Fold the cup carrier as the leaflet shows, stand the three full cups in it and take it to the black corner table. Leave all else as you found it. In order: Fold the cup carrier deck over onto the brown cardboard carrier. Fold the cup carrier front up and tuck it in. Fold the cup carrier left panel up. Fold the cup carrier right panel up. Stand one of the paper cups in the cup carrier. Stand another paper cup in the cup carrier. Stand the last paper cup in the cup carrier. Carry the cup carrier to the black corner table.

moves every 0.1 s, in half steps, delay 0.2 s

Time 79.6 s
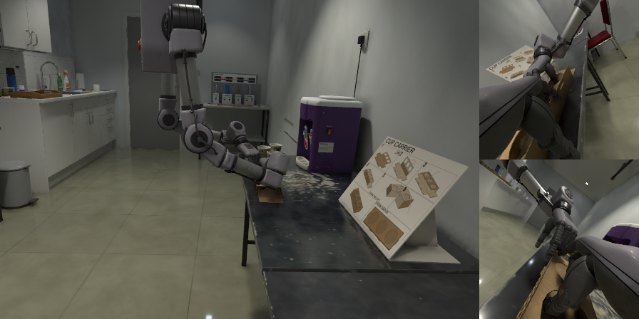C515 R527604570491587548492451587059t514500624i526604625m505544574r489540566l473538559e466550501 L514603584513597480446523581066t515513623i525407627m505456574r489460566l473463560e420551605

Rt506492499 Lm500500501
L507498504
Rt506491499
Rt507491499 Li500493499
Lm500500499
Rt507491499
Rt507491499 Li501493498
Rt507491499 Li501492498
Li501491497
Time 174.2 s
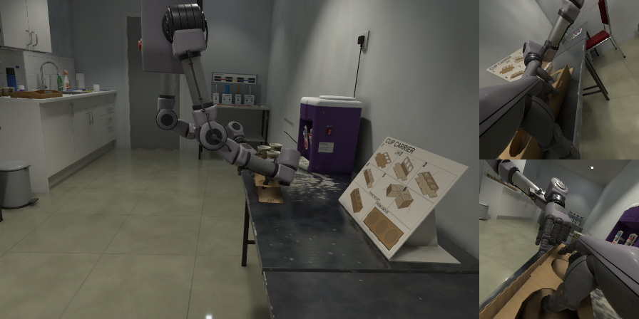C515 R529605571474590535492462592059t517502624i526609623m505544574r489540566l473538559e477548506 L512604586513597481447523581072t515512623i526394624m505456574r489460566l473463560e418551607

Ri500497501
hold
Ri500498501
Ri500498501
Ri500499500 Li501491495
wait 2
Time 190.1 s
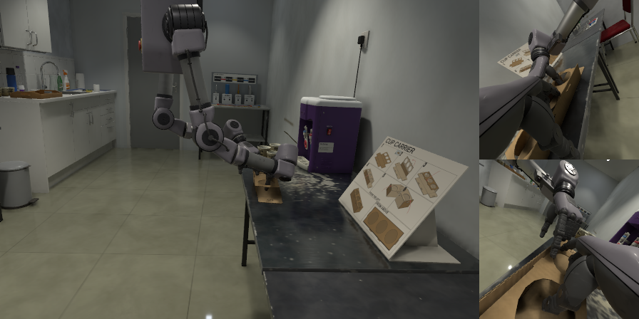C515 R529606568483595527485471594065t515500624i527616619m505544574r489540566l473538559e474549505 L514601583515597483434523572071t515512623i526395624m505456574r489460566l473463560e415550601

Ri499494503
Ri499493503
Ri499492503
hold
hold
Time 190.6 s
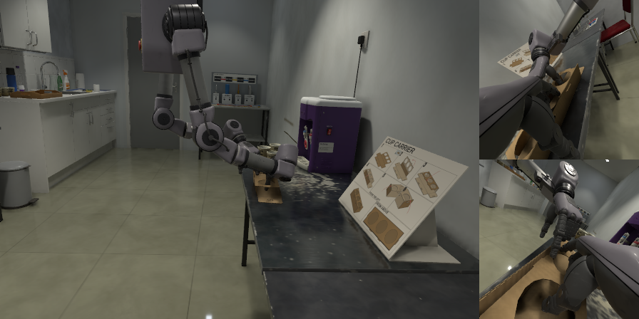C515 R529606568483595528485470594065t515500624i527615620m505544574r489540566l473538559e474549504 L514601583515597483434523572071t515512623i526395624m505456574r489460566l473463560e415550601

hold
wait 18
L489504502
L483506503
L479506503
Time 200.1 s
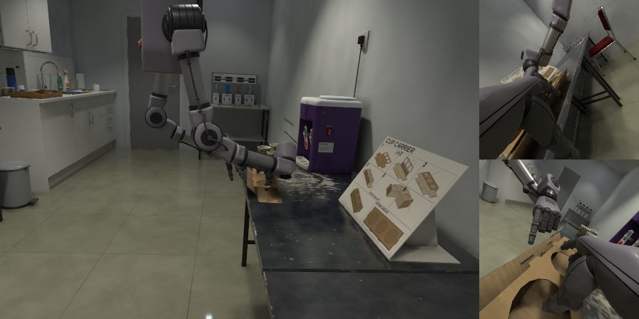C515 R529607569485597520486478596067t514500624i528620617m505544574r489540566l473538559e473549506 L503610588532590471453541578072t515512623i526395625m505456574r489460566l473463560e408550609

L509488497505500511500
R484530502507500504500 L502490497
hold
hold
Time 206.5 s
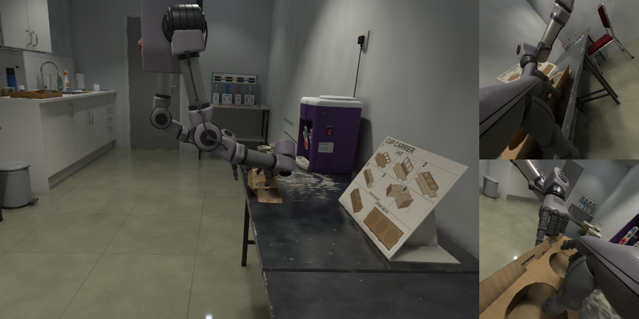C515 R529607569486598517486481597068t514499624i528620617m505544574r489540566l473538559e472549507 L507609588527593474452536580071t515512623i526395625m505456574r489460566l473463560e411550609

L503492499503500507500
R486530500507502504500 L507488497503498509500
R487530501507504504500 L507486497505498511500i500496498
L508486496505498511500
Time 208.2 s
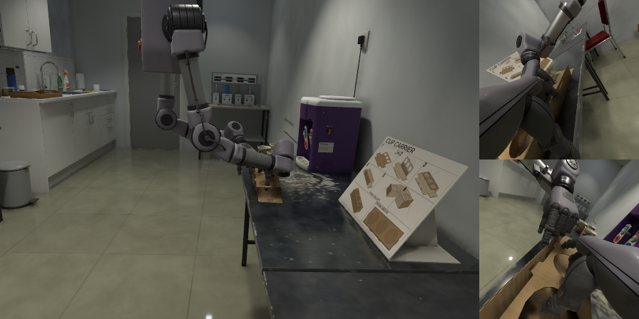C515 R530607569487597519492480598070t514499624i528624615m505544574r489540566l473538559e471550506 L511603586514597481447524581068t515513623i525402626m505456574r489460566l473463560e417551607

Li500499499
hold
hold
Li500498500
hold
Li500499500
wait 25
Li500499500
hold
hold
hold
hold
hold
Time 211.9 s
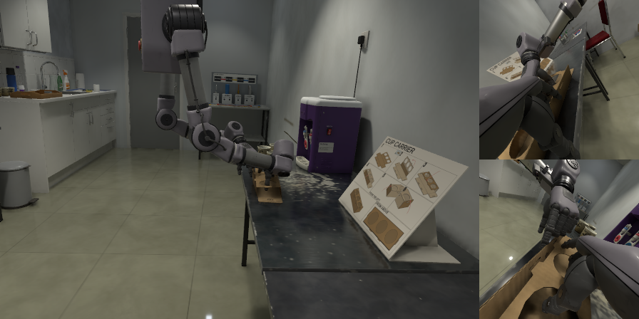C515 R530607569487597519492480598070t514499624i528624615m505544574r489540566l473538559e471550506 L511603586514597481447524581067t515513623i525405627m505456574r489460566l473463560e417551607

Li500498499
hold
hold
hold
Li500498500
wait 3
R484530499505500503500 L501500503501498503500
L503498502
R484530499505500503500 L508496503
R484530499505502503500 L509496501
L511498502
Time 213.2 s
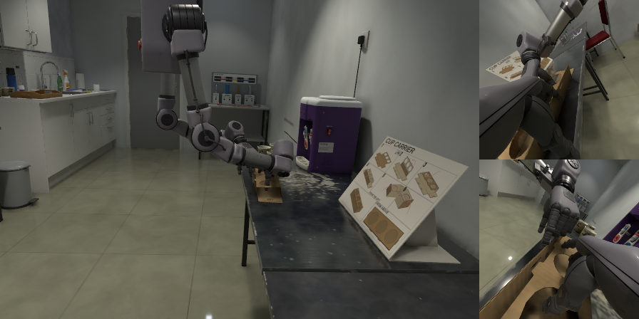C515 R530607569487597519492480598070t514499624i528624615m505544574r489540566l473538559e471550506 L512603586513597481447523581067t515513623i525405627m505456574r489460566l473463560e418551607

R484530499 L508498503
R486530500505500503500 L508498503
Li500497499
L503500502
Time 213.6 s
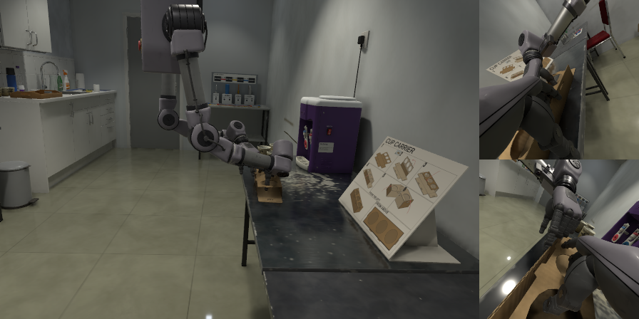C515 R530607569488597520494479598069t513499624i528624615m505544574r489540566l473538559e470550506 L513603586513597481447523582066t515513623i525406627m505456574r489460566l473463560e420551607

hold
hold
L501500503
Li500497500
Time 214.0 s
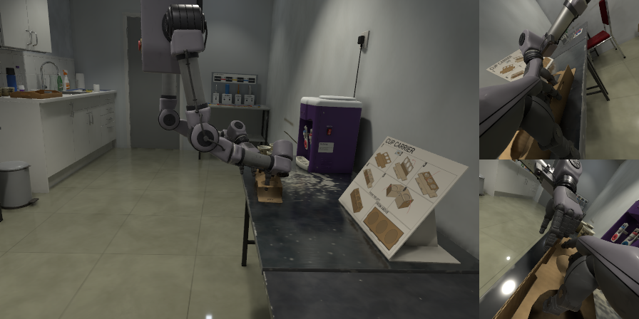C515 R530607569488597520495479598069t513499624i528624615m505544574r489540566l473538559e470550505 L514603586513597481447523582066t515513623i525406627m505456574r489460566l473463560e420551607

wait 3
Li500497499
Li500496499
hold
Li500495499
hold
hold
Li500495499
hold
hold
Li500494499
hold
hold
Li500494498
Li501493498
hold
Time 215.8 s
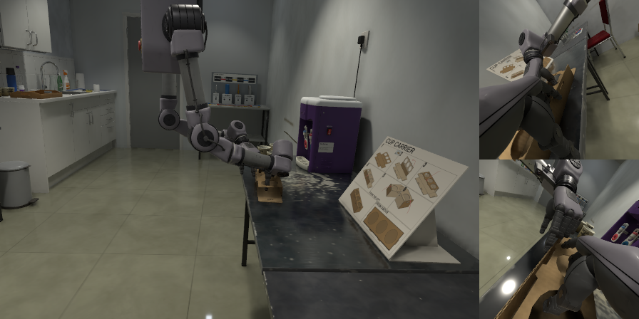C515 R530607569488597520495480598069t513500624i528624615m505544574r489540566l473538559e470550506 L514603586512597481447523581067t515513623i525405627m505456574r489460566l473463560e420551607

Li501492498
R485530497507500504500
Li501492498
hold
hold
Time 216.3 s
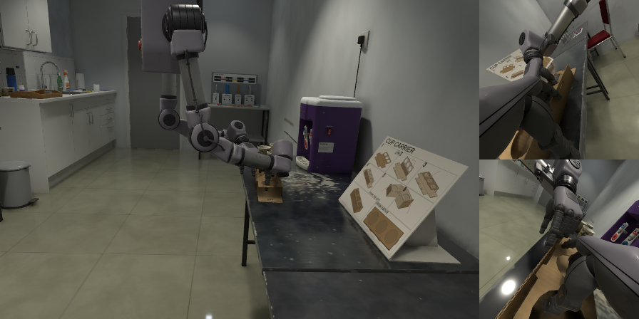C515 R530607569488597520495479598069t513500624i528624615m505544574r489540566l473538559e470550505 L514603586512597481447523581067t515513623i525404627m505456574r489460566l473463560e420551607

L500498500500500500500
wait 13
Li501492498
hold
hold
hold
hold
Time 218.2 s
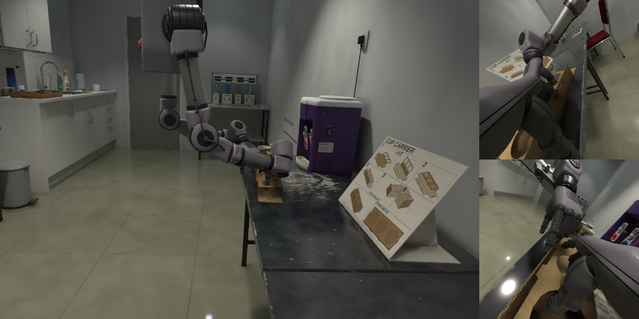C515 R530607569488597520495479598069t513500624i528624615m505544574r489540566l473538559e470550505 L514603586512597481447522582068t515513623i525402627m505456574r489460566l473463560e421551607

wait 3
L501500498i501493497
L504500498
R485530497507500504500 L506500499i501492497
L506498499i500493499
R485528497509500504500
R485528497512500503500 L503498499i500496499
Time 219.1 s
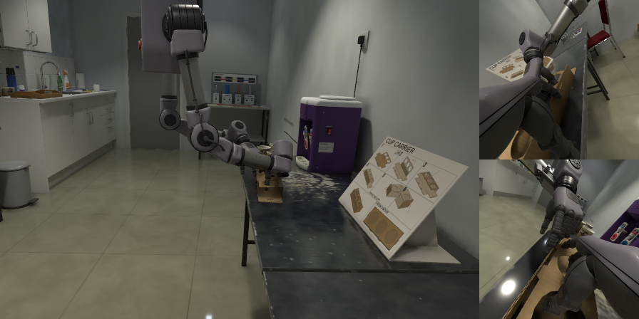C515 R530607569487597520496479598069t513500624i528624615m505544574r489540566l473538559e470550505 L515603586512597481447522582068t515513623i525402625m505456574r489460566l473463560e421551607

R485528497512500503500 L503500499
R485528497513500506500
R485528497513500506500
R485528497514500504500i500498501 Li500497500
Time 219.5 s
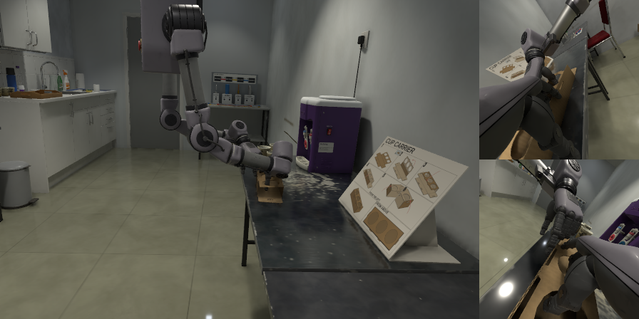C515 R530607569487596523496476597067t513500624i528621617m505544574r489540566l473538559e470550504 L515602586512597481447523582068t515513623i525403626m505456574r489460566l473463560e422551607

R484526499516500505500 Li500498500
R484526499516498505500
R486528500514498504500i500498501 Li500498500
R486528500514500504500
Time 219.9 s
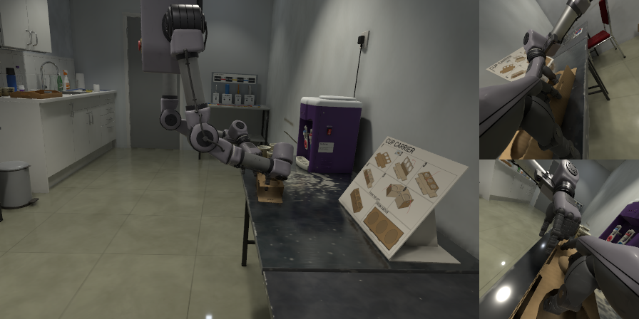C515 R530606569487595527496472596065t513501624i527619618m505544574r489540566l473538559e470550504 L516602586512597481447523582067t515513623i525404626m505456574r489460566l473463560e422551607

hold
Ri499497502
hold
Ri499496502 Li500496499
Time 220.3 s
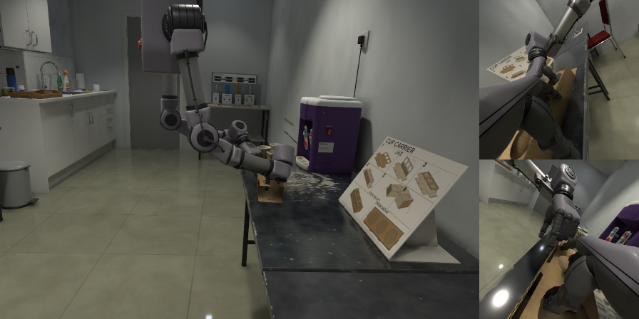C515 R530606568487595529497470595064t513502624i527618618m505544574r489540566l473538559e470550503 L516602586512597481447523582067t515513623i525405627m505456574r489460566l473463560e422551607

hold
Li500495498
hold
Li500494498
hold
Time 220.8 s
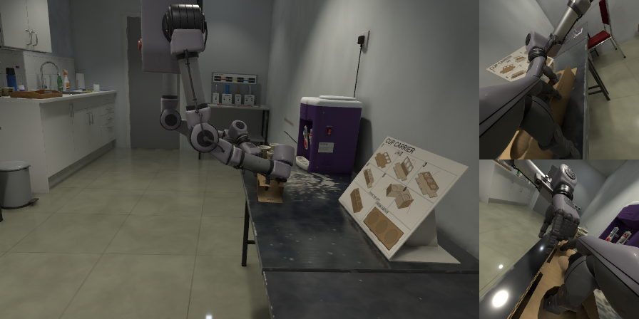C515 R530606568487595529497470595064t513502624i527617619m505544574r489540566l473538559e470550503 L516602586512597481447523582067t515513623i525404626m505456574r489460566l473463560e422551607

Li500496499
Li500497500
Li500498500
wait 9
Li500498499
hold
Li500498500
Li500499500
hold
Li500499500
hold
hold
hold
hold
hold
Li500498499
hold
Li500497499
hold
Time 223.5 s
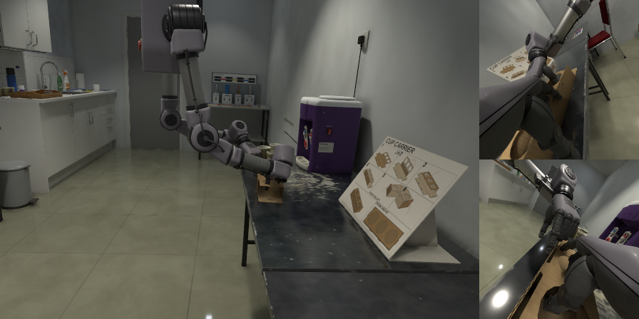C515 R530606568487595530497470595064t513502624i527617619m505544574r489540566l473538559e470550503 L516602585512597481447523582067t515513623i525405627m505456574r489460566l473463560e422551607

Li500498500
hold
Li500499500
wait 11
Li500498500
hold
hold
hold
Li500497499
Li500496499
Li500495498
hold
hold
hold
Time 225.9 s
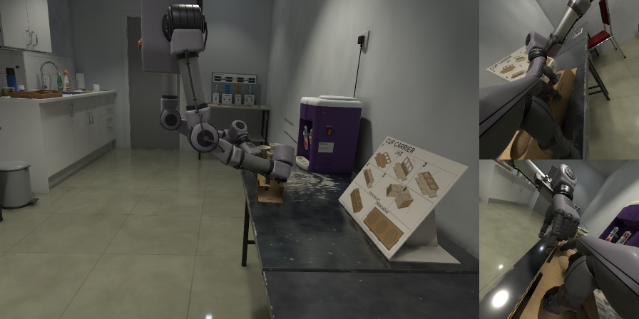C515 R530606568487595530497470595064t513502624i527617619m505544574r489540566l473538559e470550503 L516602586512597481447523582067t515513623i525404627m505456574r489460566l473463560e422551607

Li500497500
Li500498500
R483530503507498504500
R482530502509496504500
R482528502509494504500
R482530502509492504500 Li500498500
R483530503508492506500
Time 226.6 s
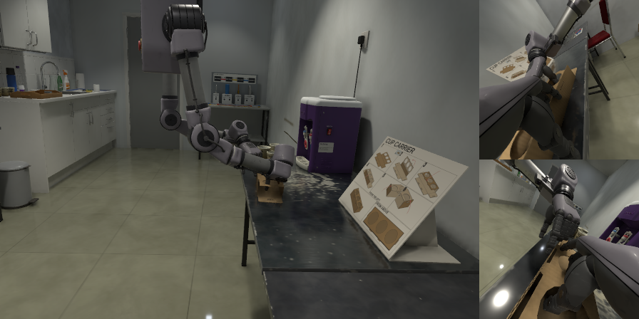C515 R530606568486594530495469595063t513502624i527616619m505544574r489540566l473538559e471550503 L516602585512597481447523582067t515513623i525405627m505456574r489460566l473463560e422551607

R482530502508494506500 L501502503
hold
R481530504508496503500 Li500497499
hold
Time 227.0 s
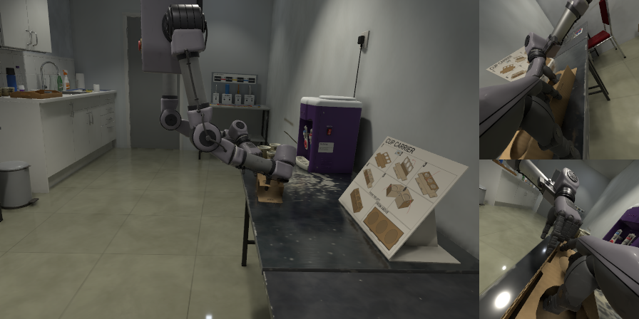C515 R530606568485594529492469595063t514502624i527616619m505544574r489540566l473538559e472549504 L516602585512597481447523582067t515513623i525405627m505456574r489460566l473463560e422551607

Li500496499
L498502503
R483530503
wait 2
Li500496499
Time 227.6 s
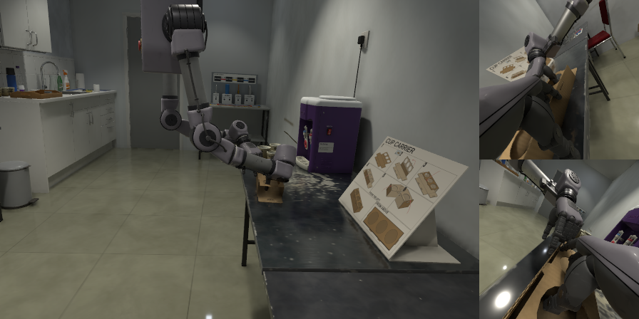C515 R530606568485594529491469595063t514502624i527616619m505544574r489540566l473538559e472549504 L516602585512597481447523582067t515513623i525405627m505456574r489460566l473463560e422551607

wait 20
Li500497499
hold
hold
hold
Li500498500
hold
Li500499500
hold
hold
hold
hold
hold
hold
Li500499500
hold
hold
hold
hold
hold
hold
Li500498500
hold
hold
Li500497499
Li500496499
Li500495498
hold
hold
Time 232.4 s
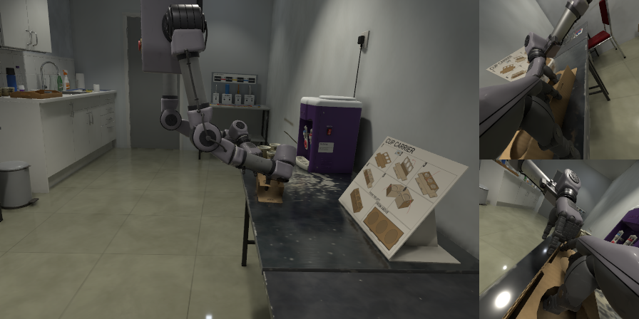C515 R530606568485594529491469595063t514501624i527616619m505544574r489540566l473538559e472549504 L516602585512597481447523582067t515513623i525405627m505456574r489460566l473463560e422551607

hold
Li500497500
Li500498500
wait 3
R483530503508500506500 L496502502
L493502503
R483528503511500505500
L493502503
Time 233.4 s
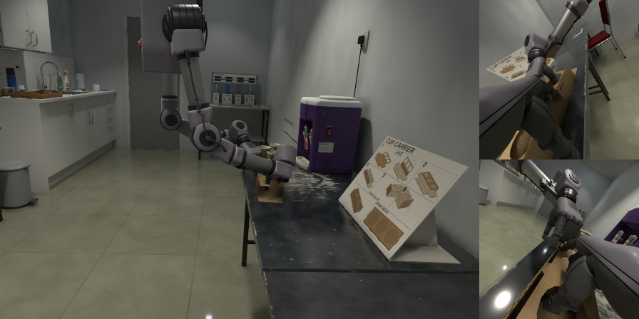C515 R530606568485594529491469595063t514501624i527616619m505544574r489540566l473538559e472549504 L516602585512597481447523582067t515513623i525405627m505456574r489460566l473463560e422551607

R484528502513500506500 L493500503i500498500
Li500499500
R484528502511498505500
R483528503511498505500
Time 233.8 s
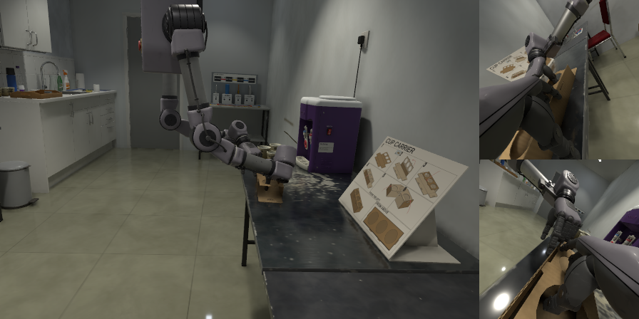C515 R530606568484594532492467594063t513501624i527616620m505544574r489540566l473538559e472549503 L515602586513597481447523582067t515513623i525404627m505456574r489460566l473463560e421551607

Li500498499
Ri500498501
Ri500497501
Ri500496502
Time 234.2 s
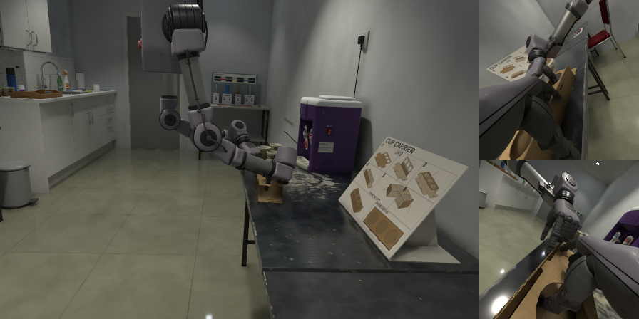C515 R530605568484593533491466593063t514502624i527615620m505544574r489540566l473538559e473549503 L515602585513597481447523582067t515513623i525405627m505456574r489460566l473463560e421551607

Li500499500
hold
hold
hold
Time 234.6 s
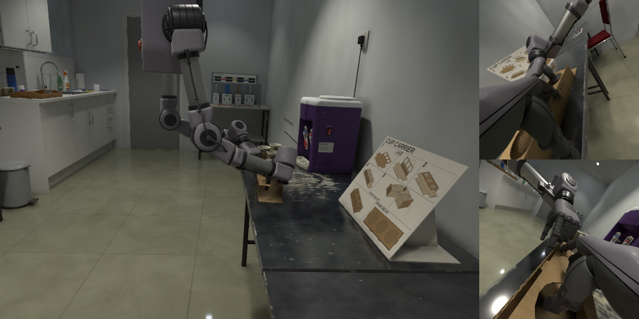C515 R530605568484593533491466593062t514502624i527613621m505544574r489540566l473538559e473549503 L515602586513597481447523582067t515513623i525405626m505456574r489460566l473463560e421551607

Li500500501
hold
hold
Li500499499
Li500497498
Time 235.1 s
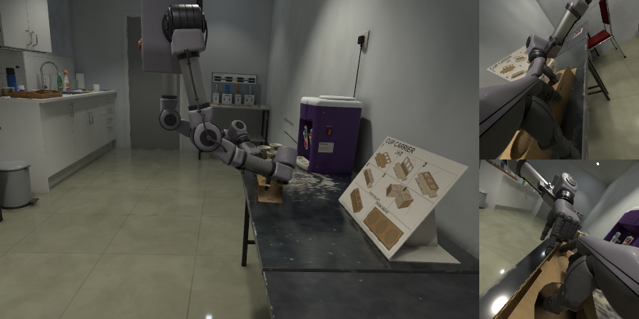C515 R530605568484593533491466593061t514502624i527613621m505544574r489540566l473538559e473549503 L515602586513597481447523582066t515513623i525406628m505456574r489460566l473463560e421551607

Li500494498
Li501491497
Li501488496
Li501486496
Li501485495
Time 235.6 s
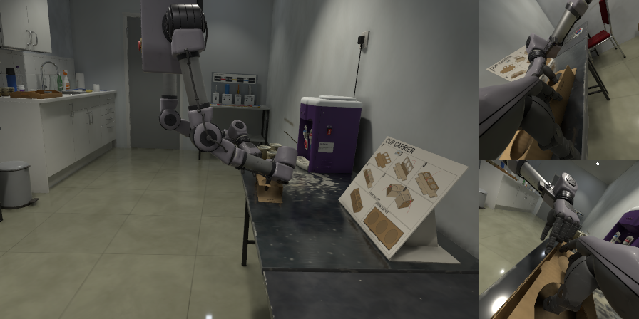C515 R530605568484593533491466593061t514502624i527613621m505544574r489540566l473538559e473549503 L515602586512597481447523582066t515513623i525406628m505456574r489460566l473463560e421551607

Li501486495
Li501488495
hold
Li501489495
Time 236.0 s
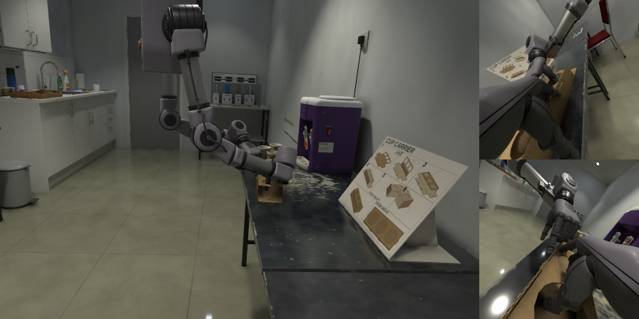C515 R530605568484593533491466593062t514502624i527613621m505544574r489540566l473538559e473549503 L515602586512597481447522582071t515512623i526396625m505456574r489460566l473463560e421551607

hold
Li501489495
hold
hold
hold
hold
hold
hold
hold
Li501490495
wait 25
Li501491496
hold
hold
hold
hold
L502500501
L504500501
L507500500
hold
L498496503
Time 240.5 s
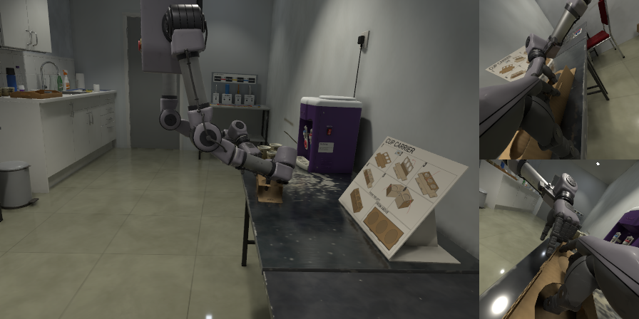C515 R530605568484593533491466593062t513502624i527613621m505544574r489540566l473538559e473549503 L515603586512597481448523582071t515512623i526395625m505456574r489460566l473463560e422551607

L486490507
L473482511
L467478514i500496498
L473486511i500503501
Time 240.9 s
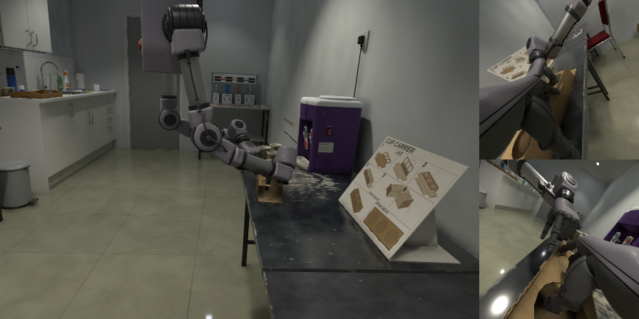C515 R530605568484593533491466593061t514502624i527613621m505544574r489540566l473538559e473549503 L514601586513597481447523582074t515512623i526391623m505456574r489460566l473463560e421551607

Li499505502
hold
hold
hold
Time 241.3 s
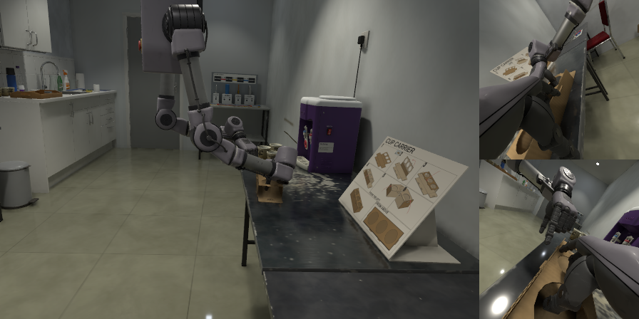C515 R530605568484593533491466593061t514502624i527613621m505544574r489540566l473538559e473549503 L511598588513597481447523581071t515512623i526396625m505456574r489460566l473463560e416551608

hold
hold
L495502504
hold
hold
L495500504
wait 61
L495494511500498500500t500495501i500501500
R483528503 L496486521500496500500t500490502i499505501
R486518503507500504500 L499476538500494500500t500487502i499507501
R490508501503500502500 L503466550502492501500t500487499i499507499
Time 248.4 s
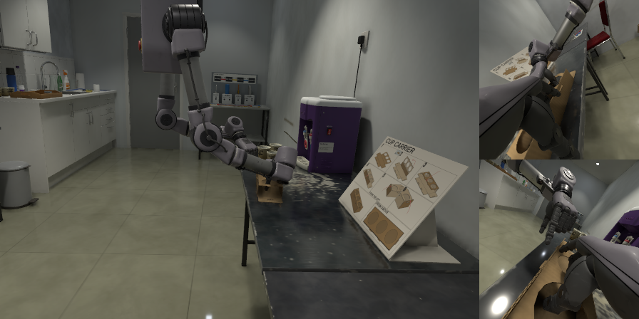C515 R530605568484593533491465593061t514502624i527613621m505544574r489540566l473538559e473549503 L511598588513597481446523581070t515512623i526397625m505456574r489460566l473463560e416551609

R494500501502500501500 L515466560503492502500t500488494i499504499
R500494500 L530474560502492504500t500490490i500503498
R503494499503500499500t501499500 L548492551504492505500t500490487i500504497
R506496502503500499500t500499500 L560506544508492506500t500490489i499507493
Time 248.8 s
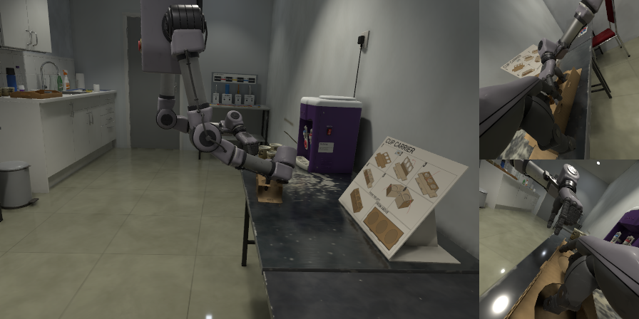C515 R529605568484593532491466594062t514501624i527613621m505544574r489540566l473538559e472550503 L512592598513598483442522579048t515495623i525408627m505456574r489460566l473463560e416551617

R505500503506500499500 L565516540510494507500t500496494i499509489
R507500507509500501500 L566518539510494507500t500496497i499509486
R508498510509500501500 L566518539509494508500i499509490
R508498510509500501500 L566518539509494508500t501493498i500503502r500500499l500500499
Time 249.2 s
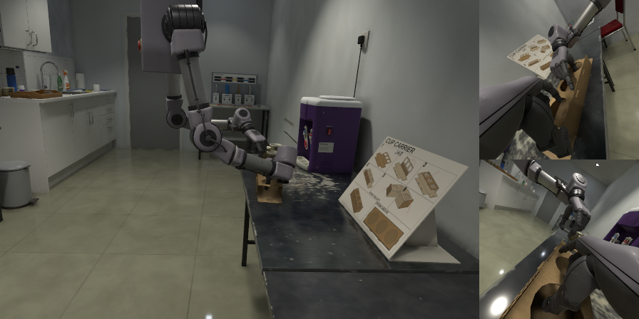C515 R530604568484592535491464593063t514499624i527611622m505544574r489540566l473538559e474549503 L525592609509599488437515576031t515484609i524418617m505456574r489460566l473463560e431550625

R506500506506500499500 L566518539510496507500t500499500i500500499
R502502504 L564520537510496507500i500502498
R499506502503500499500 L561522535508494506500t500497500i500503497
R499510502 L557526533508494506500t500491498i499507498m500500497r500500497l500500498
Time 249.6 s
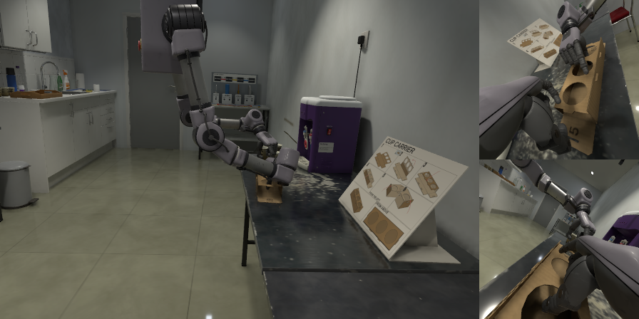C515 R532604570484591539491459591063t514499624i527611622m505544574r489540566l473538559e475549504 L536596616504600494434507575025t516479608i524423614m505456574r489460566l473463559e443548628

R493516503 L539538524t500501500i500501499m500500501r500500501l500500501
R491522503 L523546513504498501500i500499499m500500501
R485526505 L506544506
R482528505 L498534503502500501500
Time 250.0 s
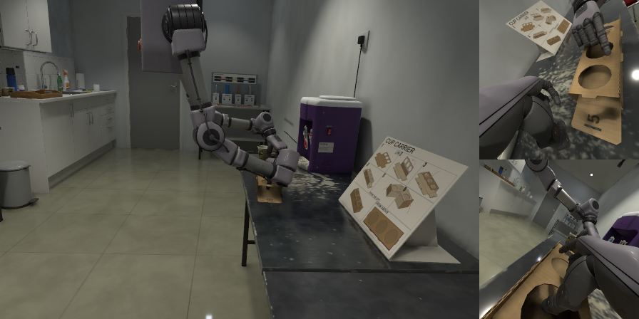C515 R532604570484590540491458590063t515500624i527611622m505544574r489540566l473538559e475549504 L548601623500600499431501573017t516475607i523429610m505456572r489460564l473463558e456543631

R483528508
L495506504
hold
hold
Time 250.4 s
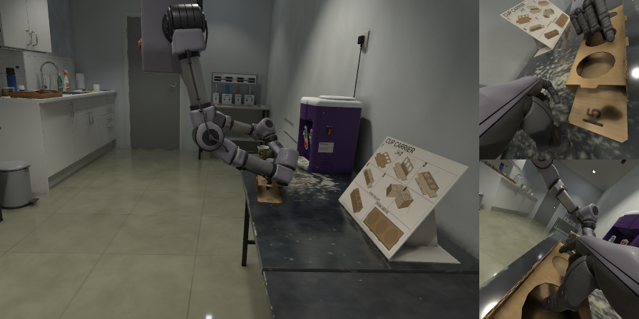C515 R532605570485591538491461592061t515501624i527611622m505544574r489540566l473538559e474549504 L549608623500600500431500573025t515481608i523426610m505456574r489460566l473463560e459542631

hold
hold
L493512503
L493524503
L493528503
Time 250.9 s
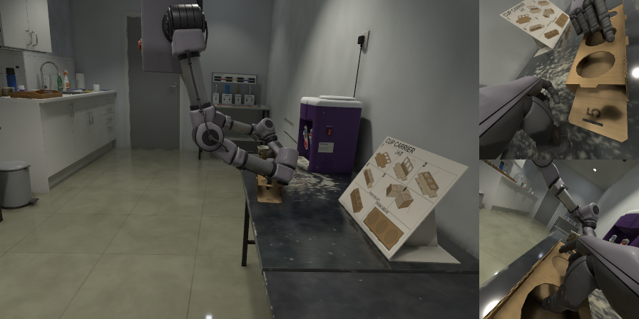C515 R532605570486592537491462592061t515501624i527611622m505544574r489540566l473538559e474549505 L549609623500600500431500573025t515481608i523426610m505456574r489460566l473463560e459542631

R484526506 L495522504
L495518504
L496512499
L496506495
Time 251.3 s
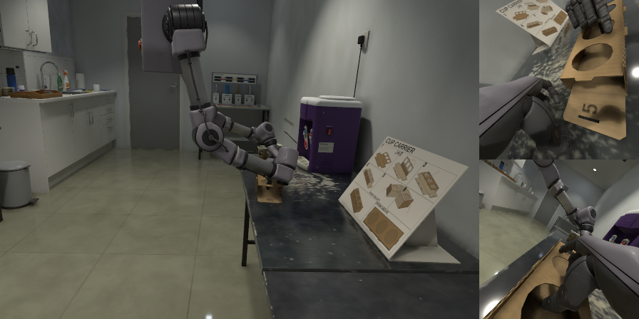C515 R532605570486592537491462592061t515501624i527611622m505544574r489540566l473538559e474549504 L549614623500600499431500573025t515481608i523426610m505456574r489460566l473463560e460541631

L494506491
L492504487
L492504487
L494498491
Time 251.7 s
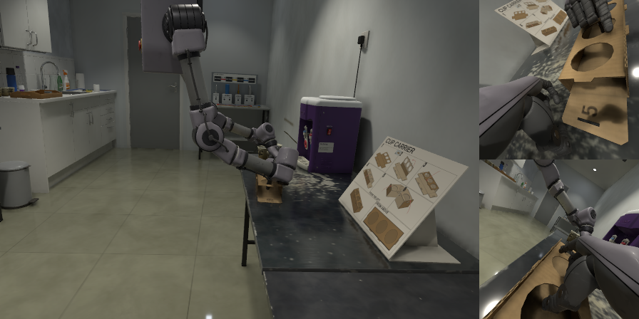C515 R532605570486592537491462592061t515501624i527611622m505544574r489540566l473538559e474549504 L549614621500600500431500573025t515481608i523426609m505456574r489460566l473463560e460541630

L492490497500500500500
L492484497498502499500
L492482497497504498500
L492482494493508496500
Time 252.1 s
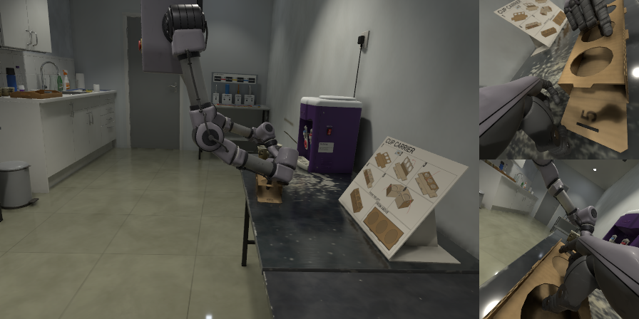C515 R532605570486592537491462592061t515501624i527611622m505544574r489540566l473538559e474549504 L549612620500600500432501573026t514482609i523426610m505456574r489460566l473463560e459542629

L490478493491512492500t502499499
L488476490489516491500
L487474487487518491500t503499499
L485476483487522491500
